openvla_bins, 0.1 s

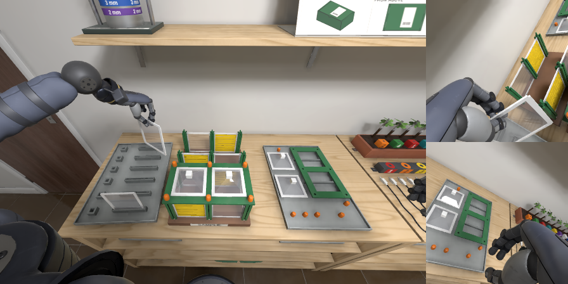R 468 138 349, 0 71 70, 31 -67 68, 18, tips 15 30 125, 24 63 125, 6 64 125, -10 40 66, -21 39 60. L -233 -70 562, 1 70 71, -56 60 -58, 0, tips 15 -42 124, 24 -53 125, 7 -53 125, -10 -43 56, -22 -42 51. Base. Head 18 44. Camera 693, 0 -72 -70

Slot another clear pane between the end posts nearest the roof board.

128 128 128 128 128 128 48 128 128 128 128 128 128 128 128 128 128 128 128 128 128 128 146 126 131 129 137 136 0 128 128 128 128 128 128 128 128 128 128 128 128 128 128 128 128 128 128 128 128
